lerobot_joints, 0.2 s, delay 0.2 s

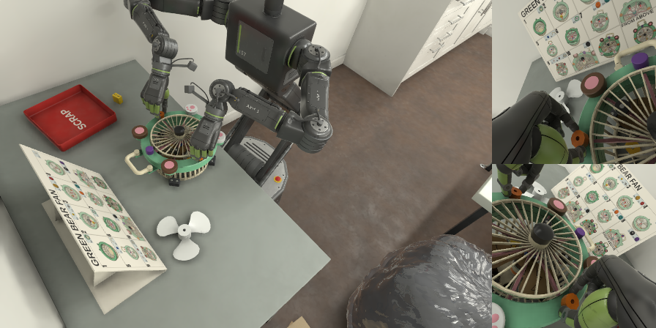R joints 99 41 -98 116 65 -62 57, 475 -81 134, -1 -1 -100, 90 43 -1, 9, tips 19 31 125, 15 65 125, 7 44 71, -10 40 63, -21 39 57. L joints 85 39 -81 114 51 -96 88, 504 146 138, 1 -1 -100, -95 -31 0, 10, tips 13 -29 124, 15 -64 125, 6 -44 71, -10 -40 63, -21 -40 56. Torso joints 361. Base. Camera 955 625 962, -51 -33 -79, -67 74 12
{"right_j1.pos": 99.2, "right_j2.pos": 41.4, "right_j3.pos": -98.5, "right_j4.pos": 116.4, "right_j5.pos": 64.8, "right_j6.pos": -62.5, "right_j7.pos": 57.4, "right_grip.pos": 9, "right_thumb_x.pos": 19.1, "right_thumb_y.pos": 30.7, "right_thumb_z.pos": 124.6, "right_index_x.pos": 15.4, "right_index_y.pos": 65.1, "right_index_z.pos": 125.3, "right_middle_x.pos": 6.6, "right_middle_y.pos": 43.7, "right_middle_z.pos": 70.8, "right_ring_x.pos": -9.6, "right_ring_y.pos": 40.2, "right_ring_z.pos": 62.8, "right_little_x.pos": -21.0, "right_little_y.pos": 39.0, "right_little_z.pos": 56.8, "left_j1.pos": 84.6, "left_j2.pos": 39.2, "left_j3.pos": -80.7, "left_j4.pos": 113.8, "left_j5.pos": 50.8, "left_j6.pos": -96.4, "left_j7.pos": 87.9, "left_grip.pos": 11, "left_thumb_x.pos": 12.5, "left_thumb_y.pos": -28.5, "left_thumb_z.pos": 124.4, "left_index_x.pos": 15.2, "left_index_y.pos": -64.1, "left_index_z.pos": 125.5, "left_middle_x.pos": 6.1, "left_middle_y.pos": -43.6, "left_middle_z.pos": 70.7, "left_ring_x.pos": -9.9, "left_ring_y.pos": -39.6, "left_ring_z.pos": 62.7, "left_little_x.pos": -21.3, "left_little_y.pos": -39.7, "left_little_z.pos": 56.4, "t1.pos": 361.1, "forward.pos": 0.0, "left.pos": 0.0, "turn_left.pos": 0.0}

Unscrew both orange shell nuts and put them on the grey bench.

{"right_j1.pos": 100.1, "right_j2.pos": 29.7, "right_j3.pos": -99.3, "right_j4.pos": 114.9, "right_j5.pos": 60.1, "right_j6.pos": -88.2, "right_j7.pos": 99.3, "right_grip.pos": 12, "right_thumb_x.pos": 16.6, "right_thumb_y.pos": 28.9, "right_thumb_z.pos": 124.6, "right_index_x.pos": 15.4, "right_index_y.pos": 65.5, "right_index_z.pos": 125.2, "right_middle_x.pos": 6.6, "right_middle_y.pos": 43.8, "right_middle_z.pos": 73.3, "right_ring_x.pos": -9.7, "right_ring_y.pos": 40.3, "right_ring_z.pos": 65.3, "right_little_x.pos": -20.9, "right_little_y.pos": 39.1, "right_little_z.pos": 58.4, "left_j1.pos": 82.8, "left_j2.pos": 49.3, "left_j3.pos": -78.6, "left_j4.pos": 113.3, "left_j5.pos": 61.9, "left_j6.pos": -70.5, "left_j7.pos": 46.7, "left_grip.pos": 13, "left_thumb_x.pos": 14.7, "left_thumb_y.pos": -29.0, "left_thumb_z.pos": 124.4, "left_index_x.pos": 15.4, "left_index_y.pos": -64.6, "left_index_z.pos": 125.7, "left_middle_x.pos": 6.1, "left_middle_y.pos": -43.7, "left_middle_z.pos": 73.2, "left_ring_x.pos": -9.9, "left_ring_y.pos": -40.2, "left_ring_z.pos": 64.7, "left_little_x.pos": -21.5, "left_little_y.pos": -39.3, "left_little_z.pos": 59.0, "t1.pos": 363.3, "forward.pos": 0.1, "left.pos": -0.1, "turn_left.pos": 0.0}
